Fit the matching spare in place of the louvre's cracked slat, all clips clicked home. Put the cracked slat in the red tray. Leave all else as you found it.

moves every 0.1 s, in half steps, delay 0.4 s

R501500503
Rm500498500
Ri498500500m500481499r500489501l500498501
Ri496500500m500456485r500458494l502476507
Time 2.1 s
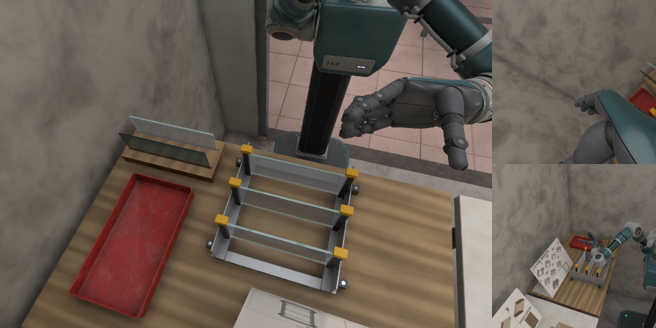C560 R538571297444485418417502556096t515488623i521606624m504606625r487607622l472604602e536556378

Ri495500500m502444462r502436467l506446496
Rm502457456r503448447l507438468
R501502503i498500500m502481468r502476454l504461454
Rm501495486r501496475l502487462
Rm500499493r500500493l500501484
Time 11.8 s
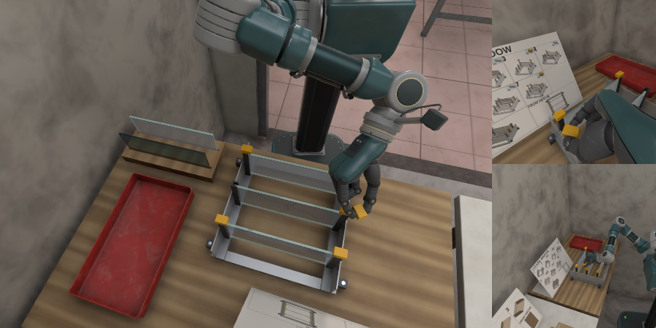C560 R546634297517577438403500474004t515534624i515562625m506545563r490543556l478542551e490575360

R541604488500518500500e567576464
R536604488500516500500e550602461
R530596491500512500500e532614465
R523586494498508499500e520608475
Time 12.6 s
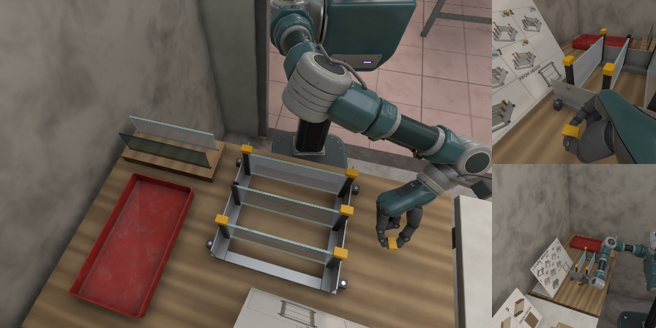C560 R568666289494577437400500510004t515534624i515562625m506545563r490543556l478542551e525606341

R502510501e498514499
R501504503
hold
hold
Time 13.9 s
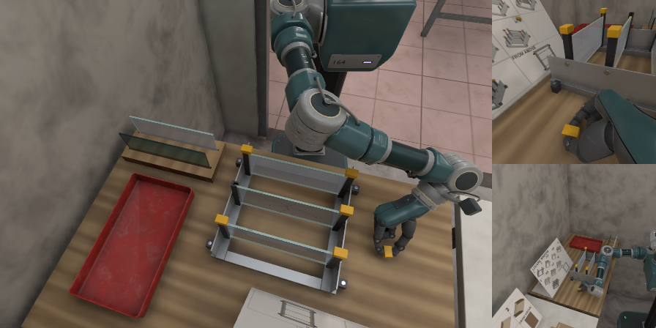C560 R570677289493577436401500511004t515534624i515562625m506545563r490543556l478542551e526618340

Re503512499
R503504499500504500500
R504506497e507518499
R505508498499502502500e507520499
R502508501
R499506502
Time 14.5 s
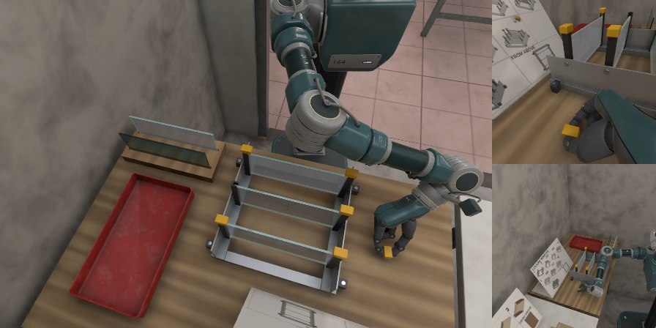C560 R570677288492577436401500513004t515534624i515562625m506545563r490543556l478542551e526620340

R499500502
hold
hold
hold
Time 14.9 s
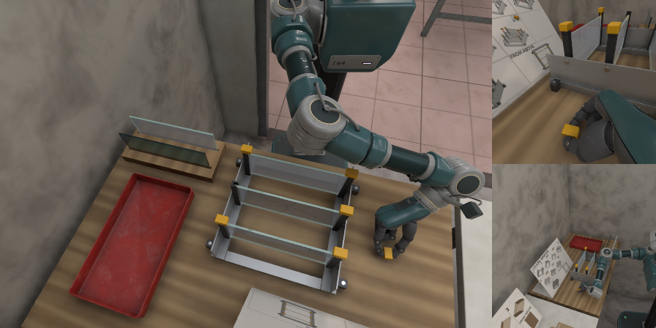C560 R570678288491576436401500513004t515534624i515562625m506545563r490543556l478542551e527622340

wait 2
Rt501508498i502492498
Rt500501500i500499500
Rt500499500i500501500
Rt500499500i499501500
Rt500498500i500502500
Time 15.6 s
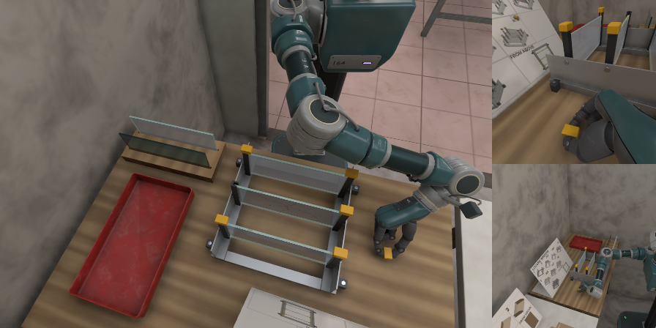C560 R570678288491576436401500513004t515534624i515562625m506545563r490543556l478542551e527622340

Rt500498500i500502500
hold
Rt500497500m500499503r500498502l500499502
Rm500498504r500499504l501498503
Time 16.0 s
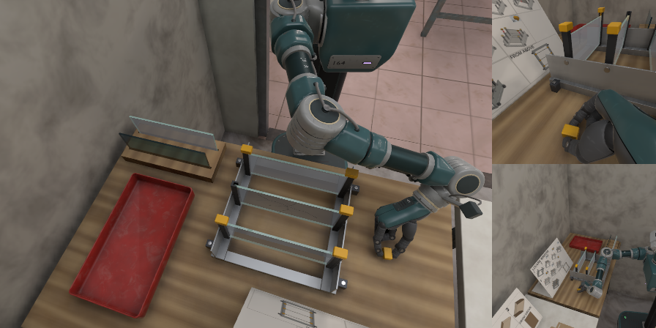C560 R570678288491576436401500513007t515532625i515564625m506545563r490543556l478542551e527622340

Rm500499507r500498507l501498506
R501498503t500498500l500500504
R502492508t500499500r500500504l500500503
R502480513m500500502r500500502l500500502e491498500
R500462521500498500500m500500502r500500502e487482500
